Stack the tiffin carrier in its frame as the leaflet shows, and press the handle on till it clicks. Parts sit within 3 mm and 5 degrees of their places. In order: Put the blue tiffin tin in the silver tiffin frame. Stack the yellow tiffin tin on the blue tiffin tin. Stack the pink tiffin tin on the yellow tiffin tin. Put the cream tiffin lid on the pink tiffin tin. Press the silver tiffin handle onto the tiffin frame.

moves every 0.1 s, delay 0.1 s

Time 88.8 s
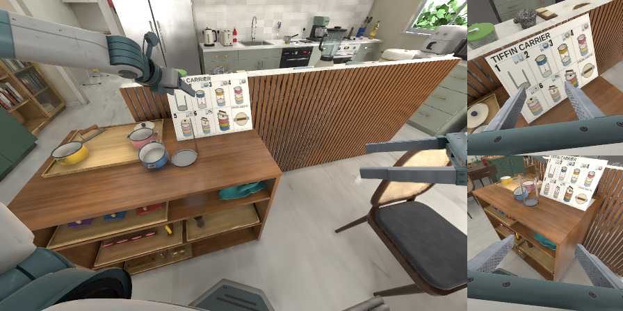C544 R577571316431554548564516575128e647606246 L445566407516561578598498481081e368503304

L466517489503474497507
L471524481503474498500
L475529475504475498506
L479535468504475498500
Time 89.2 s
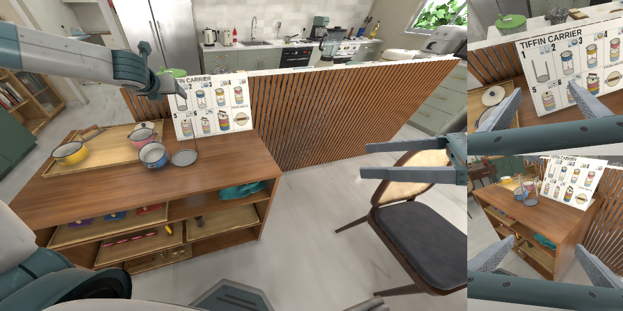C544 R577571316431554548564516575128e648606247 L433571405496558581600495508097e368505306

L482539462503475498506
L484542458503475498500
L485543456503475498506
L486545454503475498500
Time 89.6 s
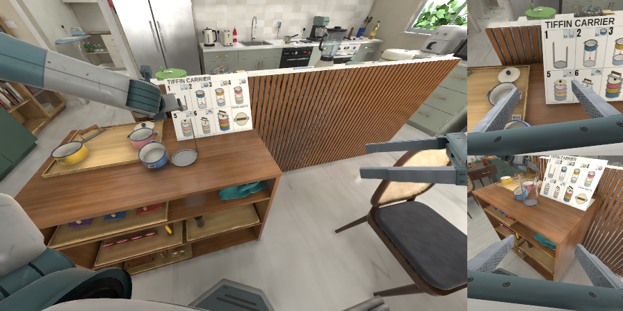C544 R577571316431554548564516575128e648606247 L427583394476556580594492534109e372507313

L486545454503475498506
L486545454503475498500e540520541
L486545454503475498505
L487542457502477498500
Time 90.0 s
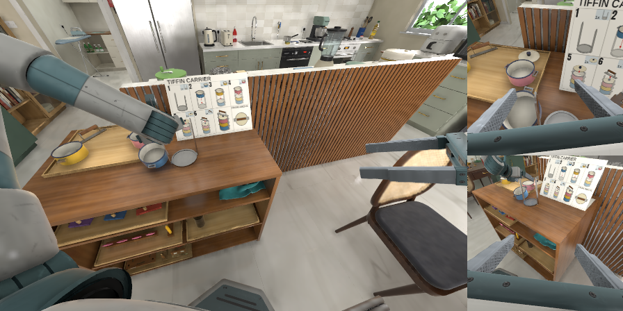C544 R577571316431554548564516575128e647606246 L423597380457554573581488557121e382512325

L489538460502479498500
L491530468502483498500
L493522476501487499500
L495513485
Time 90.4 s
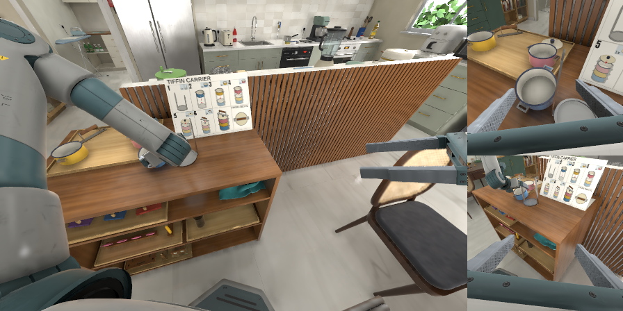C544 R577571316431554548564516575128e647606246 L419609368443553562566484574126e392521335

L497506492500496500500
hold
hold
hold
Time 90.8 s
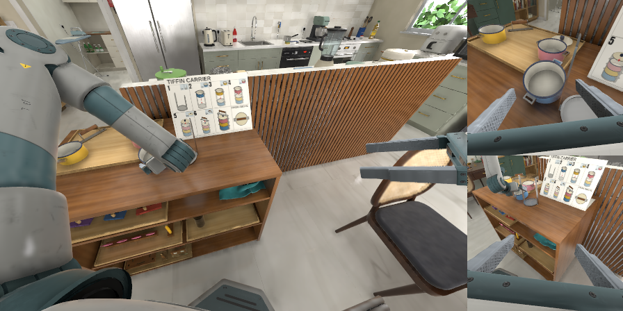C544 R577571316431554548564516575128e647606246 L418613364439553559561484578126e394524337

L494504504
L488509509
L482515515
L479517518500500499500
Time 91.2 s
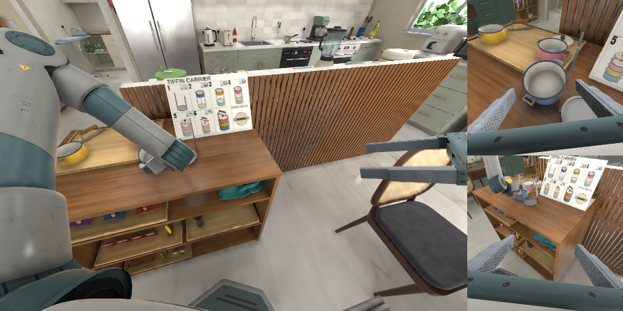C544 R577571316431554548564516575128e647606247 L416614366439553559561484578126e393525337

L478518519
L479517519
L481515516
L484512513
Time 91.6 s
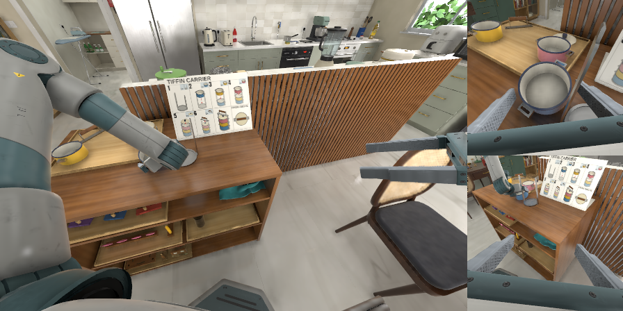C544 R577571316431554548564516575128e647606246 L410620372439554558560484578126e388528335

L490508509
L494504504
hold
hold
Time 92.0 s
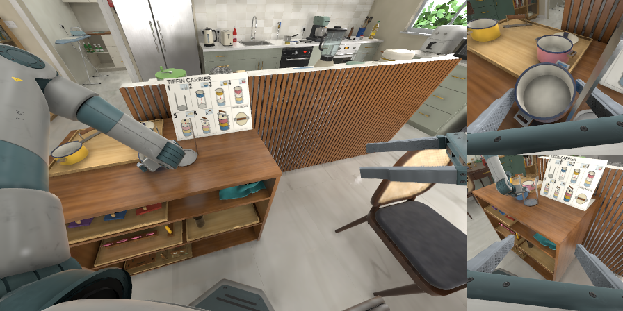C544 R577571316431554548564516575128e647606246 L407623375439554558560483578126e385530334

hold
L500499499500500500460
L500499499500500500460
L500499499500500500460
L500499499500500500490
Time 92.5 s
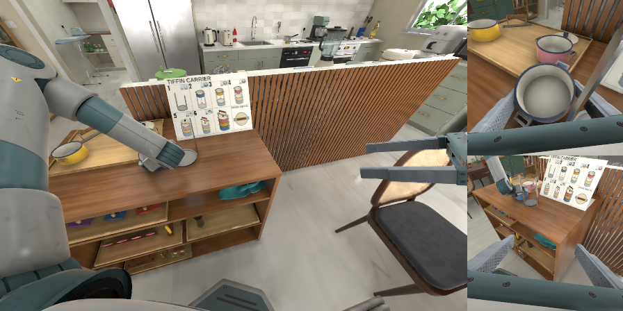C544 R577571316431554548564516575128e647606246 L407623375439554558560484578109e385530334

L500499499500500500490
L500499499500500500490
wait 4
L498489500
L497477500
L497459500
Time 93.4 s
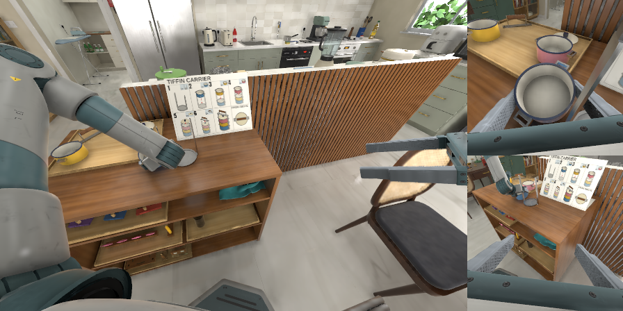C544 R577571316431554548564516575128e647606246 L407622375439554558560484578109e385529333

L497445499
L498434498
L499428498
L500425499
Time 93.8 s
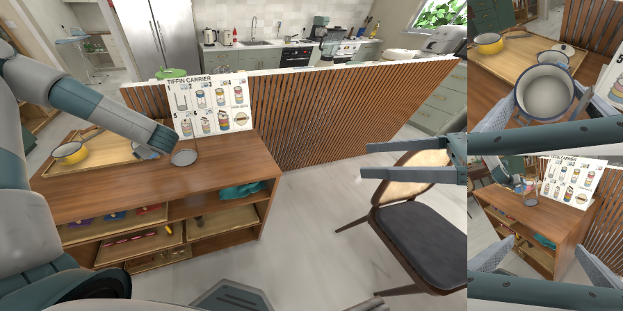C544 R577571316431554548564516575128e648606246 L406606375439554558561484578109e380520327

L500423499
L501423500500502501500
L503425500500504501500
L509436501499511501500
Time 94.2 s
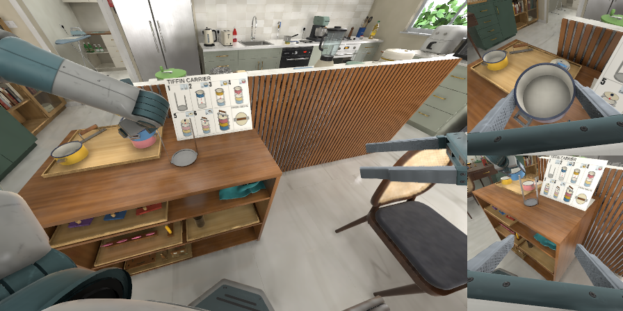C544 R577571316431554548564516575128e647606246 L406582376440554559561484577109e375508316

L515450503497517502500
L520467504496522502500
L522479505495524502500
L523490505495525502500
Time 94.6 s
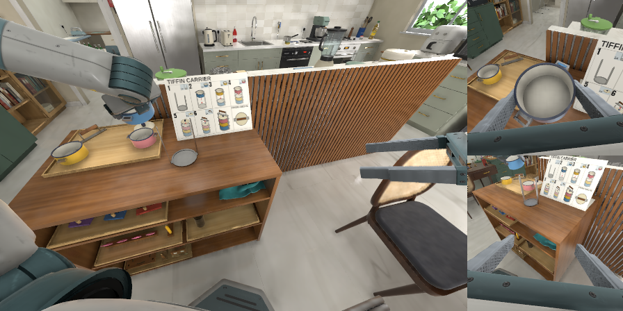C544 R577571316431554548564516575128e647606247 L411567377450555566574488566109e370501305

L523495505495526502500
L523500504496526502500
L523502504496526502500
L523505503495525502500
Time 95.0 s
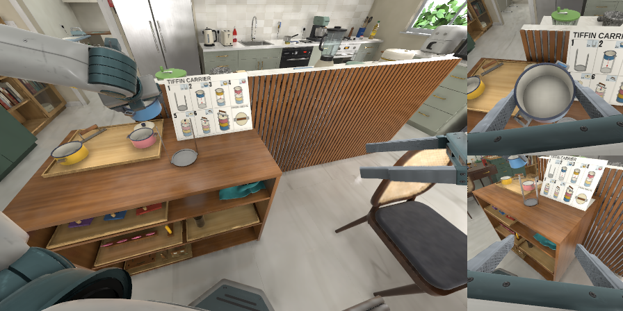C544 R577571316431554548564516575128e647606247 L418566379468558575589493544109e364503300

L524506503495525502500
L524507502495525502500
L524508501495526501500
L523509501495526501500
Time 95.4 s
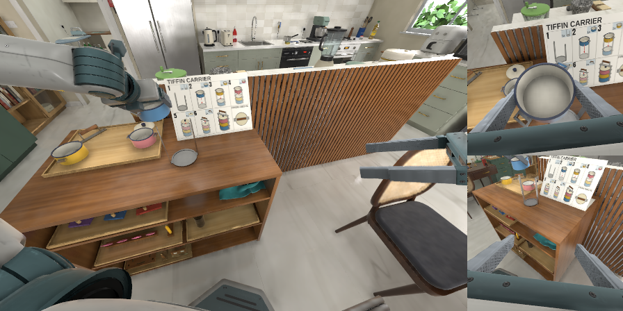C544 R577571316431554548564516575128e648606247 L426568380487562577598497519109e358509296

L523509501495526501500e484523493
L523510501495525502500e486521496
L523510501495525502500e490518498
L522509500495524502500e493513498
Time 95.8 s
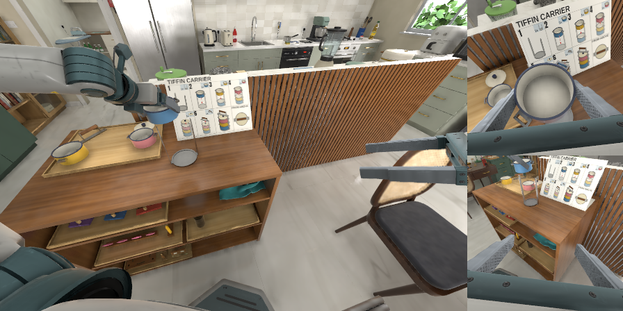C544 R577571316431554548564516575128e648606247 L433572381507567574600499491109e353516293

L520507499496522501500e495509498
L516505499497517501500
L512504499498513500500
hold
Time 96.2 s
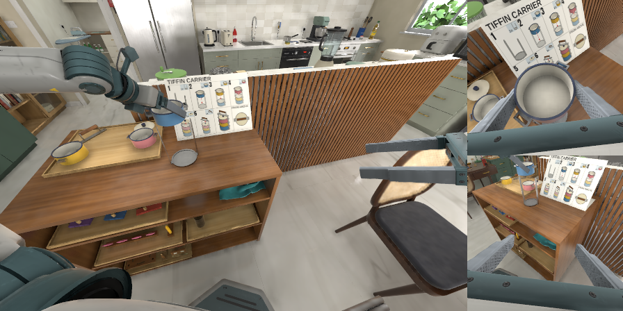C544 R577571316431554548564516575128e648606247 L439574381522570568595500469109e351519292

hold
hold
hold
hold
L500509498500501500500
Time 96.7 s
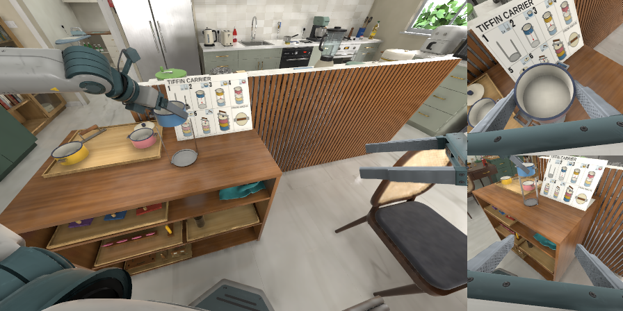C544 R577571316431554548564516575128e648606246 L440575381525571566593499464109e351520292

L501519498
L501529498
L501531498
L500529498
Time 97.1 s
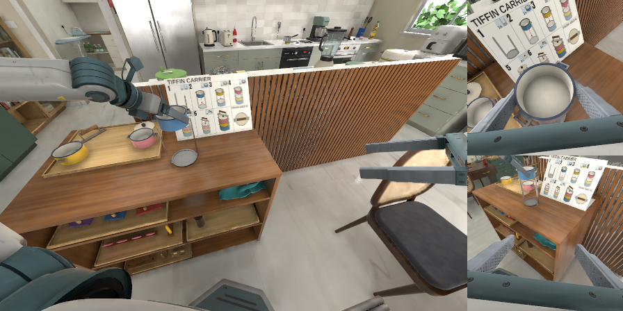C544 R577571316431554548564516575128e648606247 L441581381526571566593499464109e350522293

L500525498
L500523498
L500523498
L500531498
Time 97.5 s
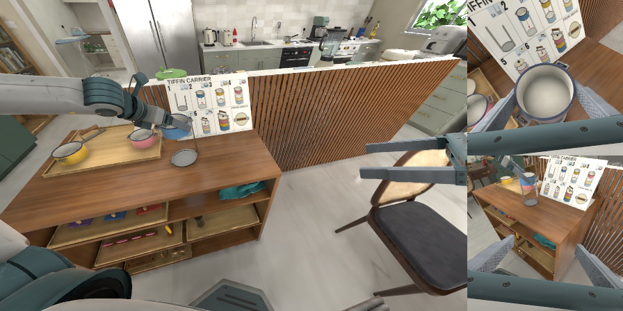C544 R577571316431554548564516575128e648606247 L441590381526571565593499464109e350525295

L500539499
L500549499
L500555499
L500557498
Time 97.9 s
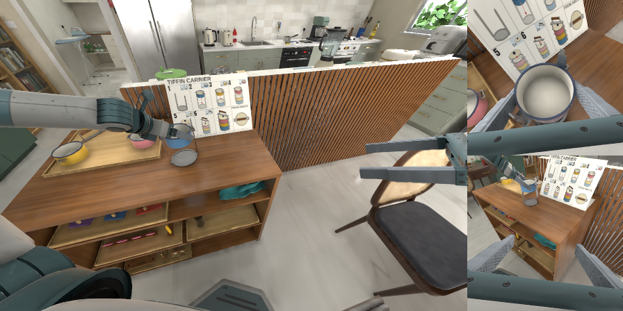C544 R577571316431554548564516575128e648606247 L441602381526571565593500464109e351529299

L500555498
L500546498
L500536498
L500526498
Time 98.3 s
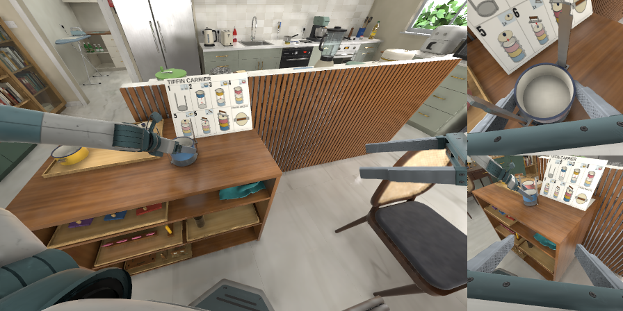C544 R577571316431554548564516575128e648606246 L441619381526571566593499464109e352536304

L500519498
L500512498
hold
hold
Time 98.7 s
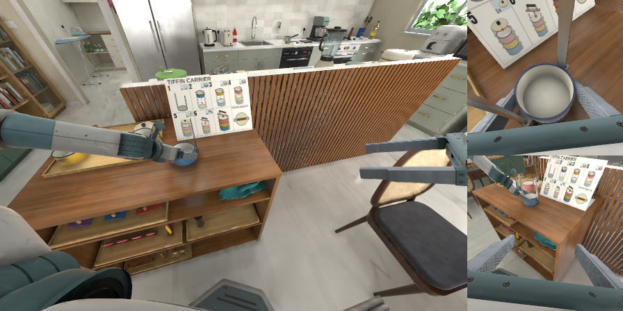C544 R577571316431554548564516575128e648606246 L441625381526571566593500464109e353540306

hold
hold
L500501499499500500519
hold
hold
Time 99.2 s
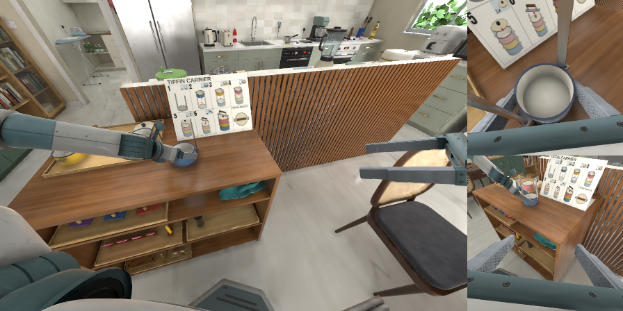C544 R577571316431554548564516575128e647606247 L441626381526571566593500463111e353540307

L500499499500500500500
L499492497
L497482493
L495467488
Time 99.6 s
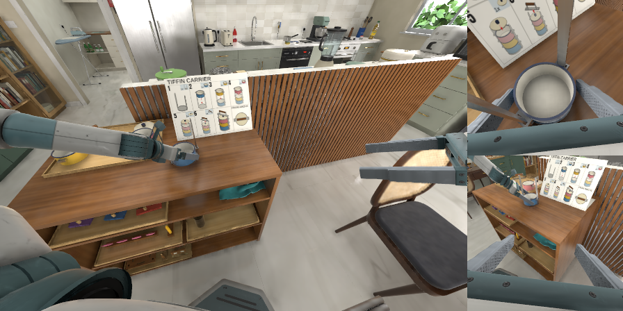C544 R577571316431554548564516575128e647606246 L441626380526571565593500463128e353540306

L493453483
L492441478
L491433476
L491429474
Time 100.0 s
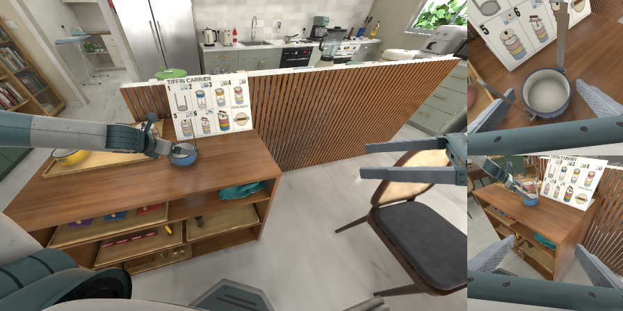C544 R577571316431554548564516575128e648606246 L439614376526571565593500463128e349537298

L490428473
L484430474500498500500
L473433477500495501500
L458443483500490501500
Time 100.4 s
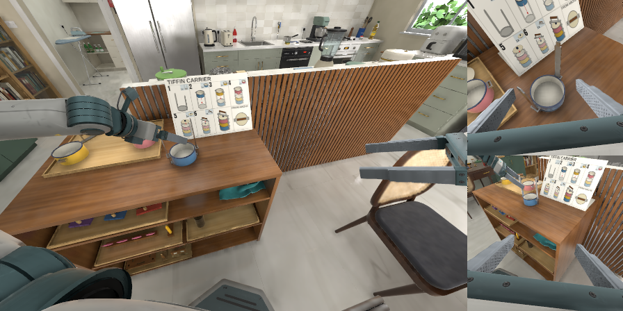C544 R577571316431554548564516575128e647606247 L436592369526571566593500464128e342538287

L443456490500484501500
L430473497500479500500
L422487503500476500500
L418498507500473500500
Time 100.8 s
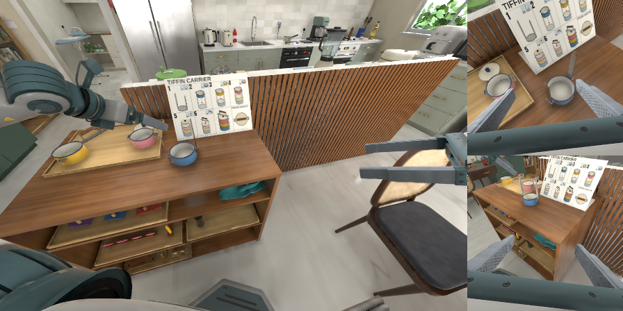C544 R577571316431554548564516575128e647606247 L421576365516571569597500477128e338549278

L417506508500472501500e498546488
L418512508499472501500
L419518507499472501500
L420522506500472501500
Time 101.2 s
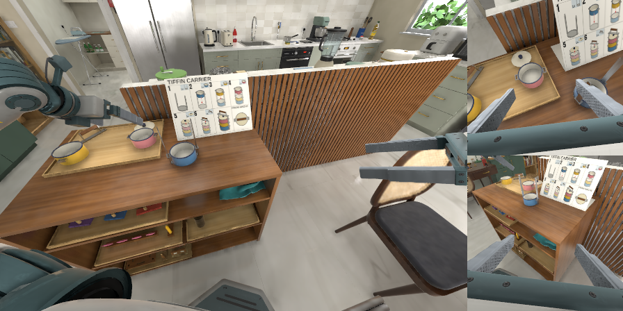C544 R577571316431554548564516575128e648606247 L396577368498571571600500504128e337566274

L421528506500471501500
L422531505500471501500e501528486
L424535505500472501500
L425537504500472501500
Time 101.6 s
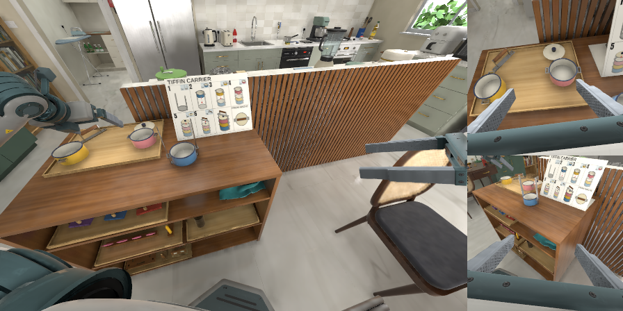C544 R577571316431554548564516575128e648606247 L372585370478571567595499532128e338578270

L426538503500472501500
L426538503500472501500
L426539503500472502500e500505495
L429537503500474502500e500500499
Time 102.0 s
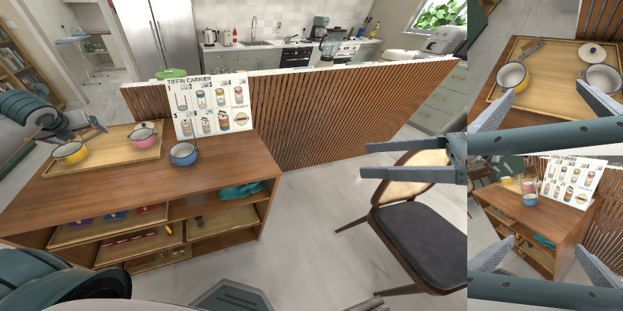C544 R577571316431554548564516575128e648606247 L349596372460572557581500558128e338584267

L434535502501475502500e499496501
L444530501501479501500
L455523500501483501500
L469515499500488501500
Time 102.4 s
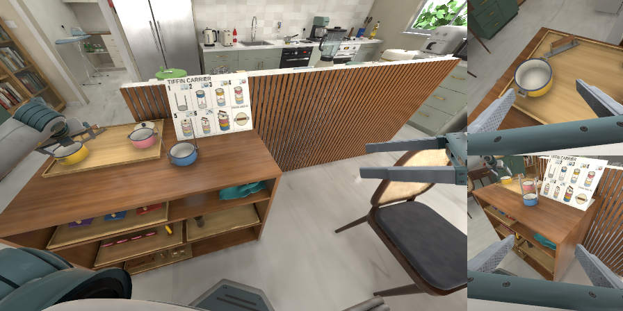C544 R577571316431554548564516575128e648606247 L329608373446571544563500577128e339584267

hold
hold
hold
hold
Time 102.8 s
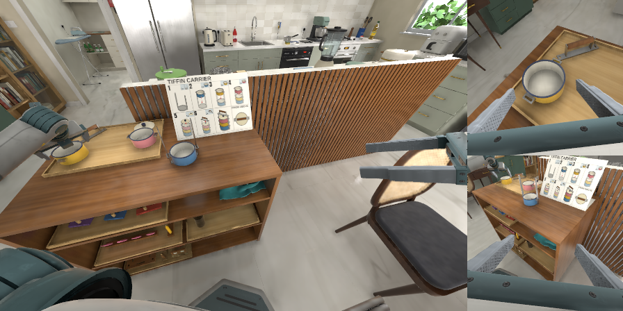C544 R577571316431554548564516575128e648606247 L321612373441571539555500583128e338583268

hold
L500499499
L499500499
L495505502
L489511505
L484517509501499500500
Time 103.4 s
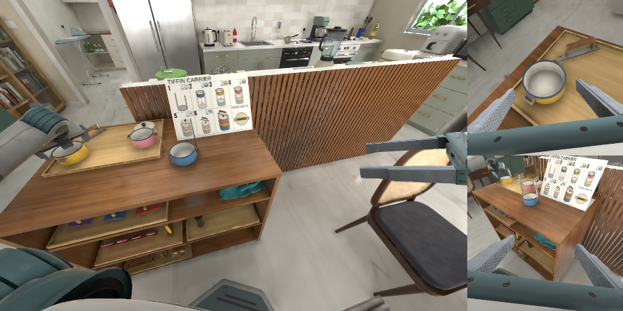C544 R577571316431554548564516575128e648606247 L320613374441571538555501584128e338583268

L480521511
L480522512
L480522511
L483519510
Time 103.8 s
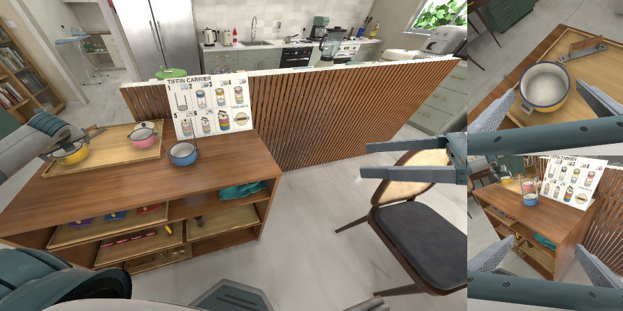C544 R577571316431554548564516575128e648606247 L314619378441571538554500584128e339583269

L486516508
L491509505
hold
hold
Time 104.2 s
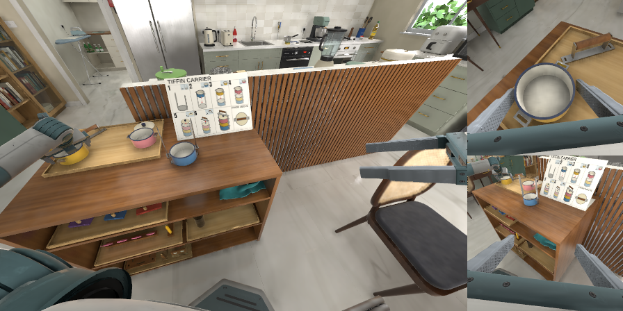C544 R577571316431554548564516575128e648606247 L310625380441571538554500584128e339582270

L500499499
hold
L500499499500500500460
L500499499500500500460
L500498499500500500460
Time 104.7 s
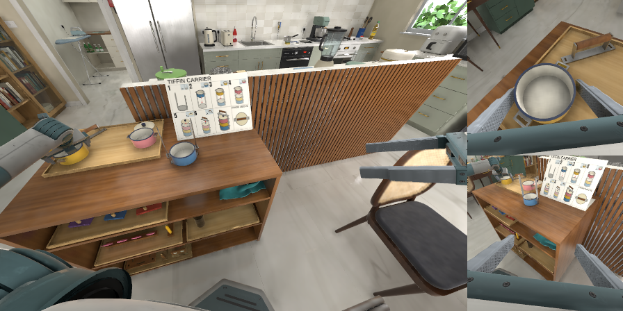C544 R577571316431554548564516575128e648606247 L310625380441571538554500584111e339582270

L501498499500500500490
L501498499500500500490
L501498499500500500490
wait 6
L501498498
hold
hold
hold
L502488498
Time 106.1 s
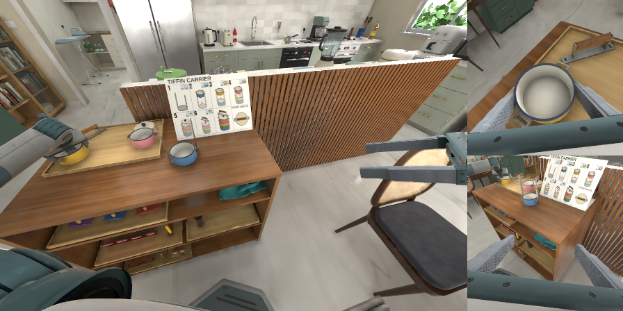C544 R577571316431554548564516575128e648606247 L310625380441571538554500584109e339582270

L504476498500501500500
L512462499500504500500
L523453499500507500500
L539453500500512500500
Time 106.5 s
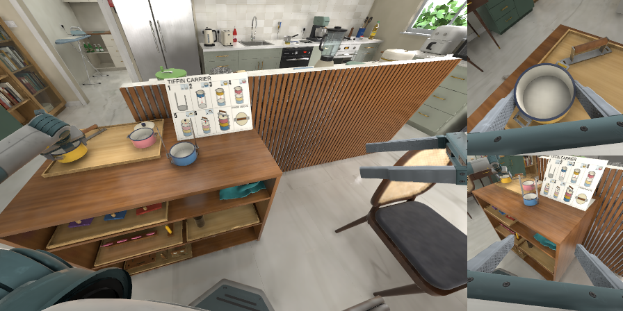C544 R577571316431554548564516575128e648606247 L311620380441571539555500583109e339581270

L552457500500516500500
L563463500500519500500e499497498
L568466501500520500500e499494501
L571468501500521500500e498490502
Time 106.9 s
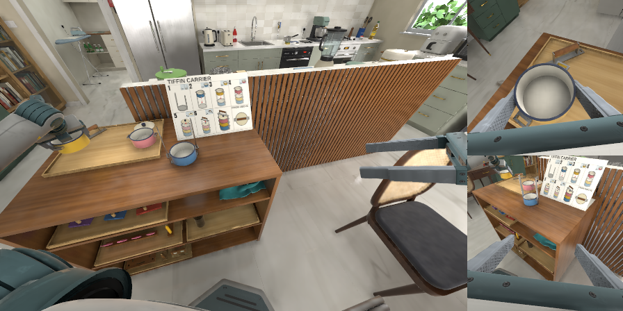C544 R577571316431554548564516575128e648606247 L324607381448571547567500574109e338580270

L571469501500522500500e498487504
L572470500500522500500e498483506
L572470500500522500500e498478509
L573469500500522499500e497473509
